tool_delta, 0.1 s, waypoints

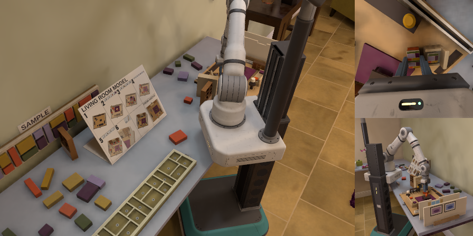R 294 1064 1551, 0 100 0, -100 0 -5, 30. Base. Camera 1102, 1 68 73, 100 -1 0

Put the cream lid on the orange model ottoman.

R500500504499501499496
